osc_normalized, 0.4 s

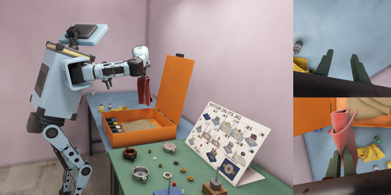R 543 -207 350, 17 -1 -99, -99 -1 -17, 8. L 470 245 183, 32 7 -95, 81 50 31, 39. Base. Camera -352 -1489 642, 56 78 -28, 82 -58 5

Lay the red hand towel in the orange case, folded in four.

[0.000, 0.000, 0.000, 0.000, 0.000, 0.000, 0.92, 0.000, 0.000, 0.000, 0.000, 0.000, 0.000, 0.29, -0.134, -0.406, -0.166]
